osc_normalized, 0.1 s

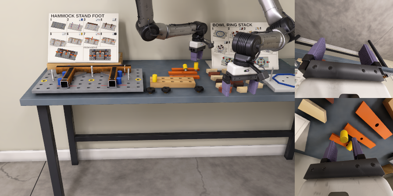R -207 139 96, 0 0 -100, 58 -81 0, 43. L 446 49 180, 0 0 -100, 0 -100 0, 94. Base. Camera 1278 -462 593, -88 18 -44, 20 98 0

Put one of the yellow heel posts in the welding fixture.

[0.007, 0.005, -0.037, -0.001, 0.000, 0.013, 0.09, 0.000, 0.000, 0.000, 0.000, 0.000, 0.000, -1.00, 0.000, 0.000, 0.000]
